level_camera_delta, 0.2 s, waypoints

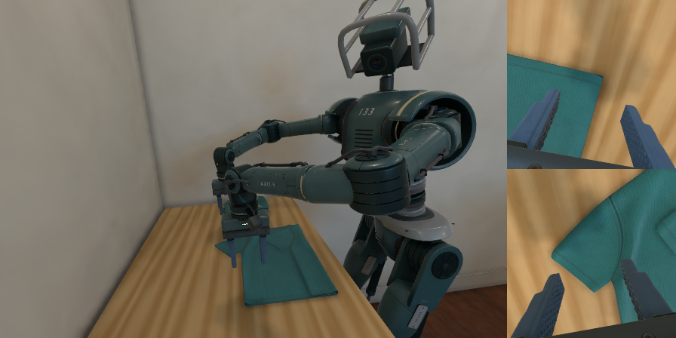R -113 374 928, 1 100 2, 100 -2 9, 58. L -40 372 590, 1 100 -1, -100 0 -9, 62. Base. Camera 510, -2 23 97, 100 7 0

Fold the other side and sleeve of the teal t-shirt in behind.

R481530487499500501488 L496530507501499501489 B500500500
